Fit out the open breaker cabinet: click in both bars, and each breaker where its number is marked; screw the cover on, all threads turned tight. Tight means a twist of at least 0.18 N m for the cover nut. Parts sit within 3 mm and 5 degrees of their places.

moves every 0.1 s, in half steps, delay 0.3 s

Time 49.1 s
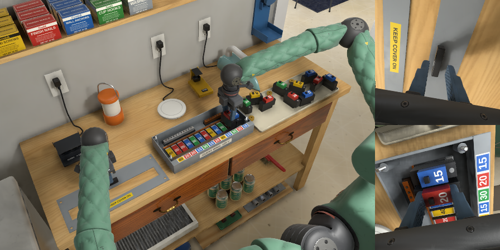C546 R542754503500600500554500416041e663677537 L424759428500600500446500584028e459705306

R502520499
R502526501
hold
hold
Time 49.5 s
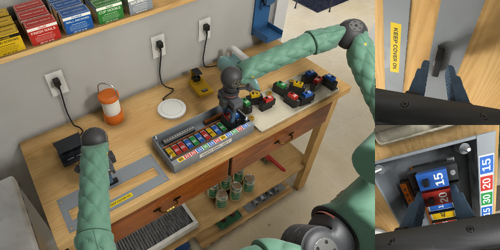C546 R542756503500600500554500416041e662678538 L424759428500600500446500584028e459705306

R502512501
R502500499500500500510
R502498499500500500508
hold
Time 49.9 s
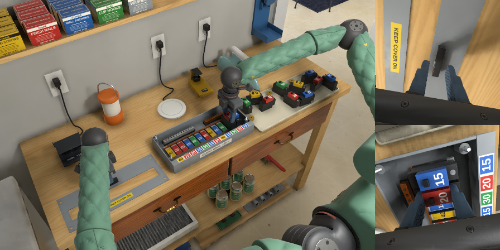C546 R542756503500600500554500416041e662679538 L424759428500600500446500584028e459705306

R504498499
R504494499
R504474499e492490494
R507450504500500500507
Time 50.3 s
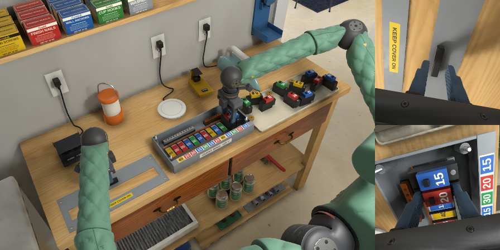C546 R542756503500600500554500416049e662678538 L424759428500600500446500584028e459705306

R529438529
R557442558
R578474581e578514516
R584504592e580526518
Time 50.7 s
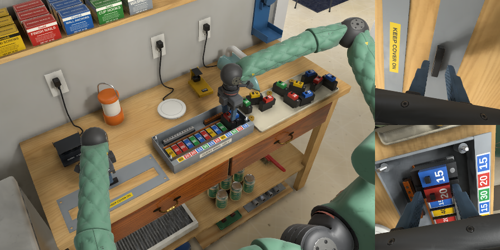C546 R543750504500600500554500416056e666675537 L424759428500600500446500584028e459705306

R571516579e563528515
R550514554e538522509
R524506524
R508500506
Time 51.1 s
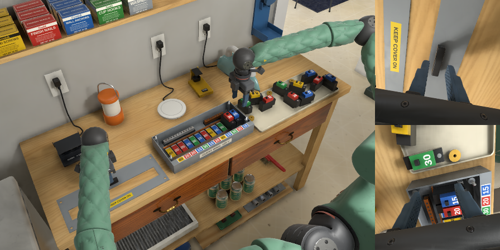C546 R558746522500600500554500416056e685678540 L424759428500600500446500584028e459705306

hold
hold
hold
hold
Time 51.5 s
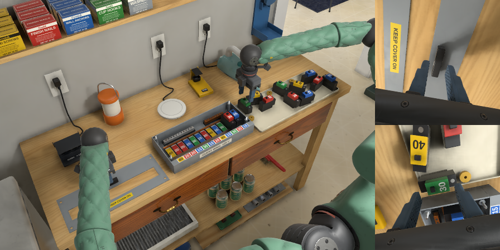C546 R562748527500600500554500416056e688679540 L424759428500600500446500584028e459705306

R504518499
R502538499
R502542499
R502532499
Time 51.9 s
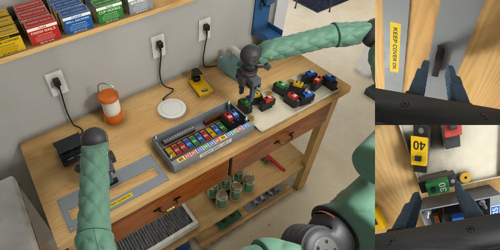C546 R562748527500600500554500416056e688679540 L424759428500600500446500584028e459705306

R504516499
hold
hold
R502498499501500502476
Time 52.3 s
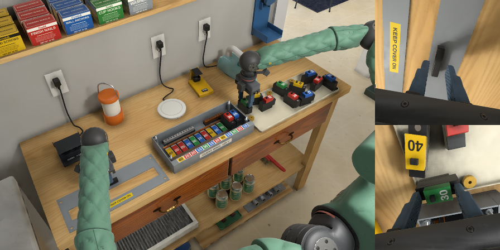C546 R562756527501600500554500416056e687683542 L424759428500600500446500584028e459705306

hold
R502498499500500500500
R504498499
R504494499
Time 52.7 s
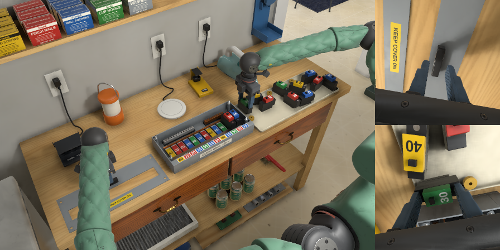C546 R562756527500600500554500416041e688683542 L424759428500600500446500584028e459705306

R504474499
R502446499e491480492
R502416499e494466487
R499396496e487462485
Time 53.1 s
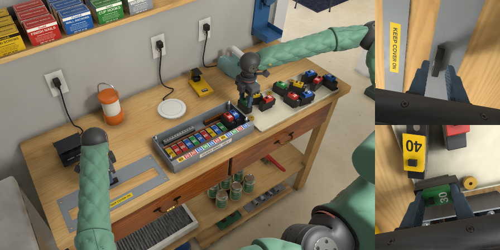C546 R562756527500600500554500416041e688682542 L424759428500600500446500584028e459705306

R481406477e469464486
R459428454e442468486
R439464435e417478487
R428486426e404484485
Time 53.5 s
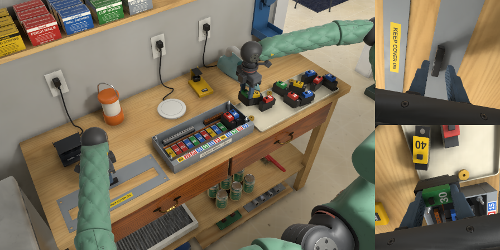C546 R562738526500600500554500416041e687674538 L424759428500600500446500584028e459705306

R424496420e399488484
R427500422e401492482
R441522434e412504486
R459548452e430520496
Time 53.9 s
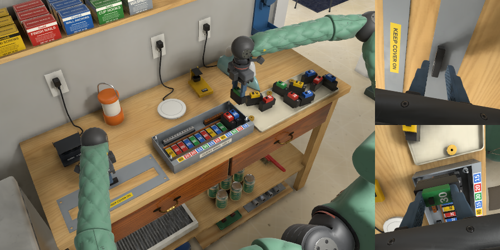C546 R548732512501600500554500416041e670668534 L423759428500600500446500584028e459705306

R481568477e452534508
R498576494e470540513
R504568501e479540513
R504550499e480534510
